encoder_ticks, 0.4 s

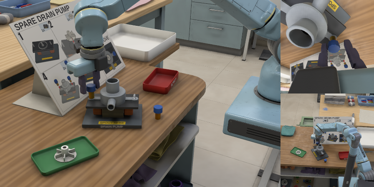R joints -26 50 32 75 -49 74 -125, 512 416 104, 0 -1 -100, 24 97 -1, 37. Torso joints 507. Camera -48 1151 547, 43 -78 -46, -87 -49 1
1758,2615,2418,2905,1490,2895,621,37,507

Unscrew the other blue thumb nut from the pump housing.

1671,2576,2266,2919,1640,2849,1103,37,507
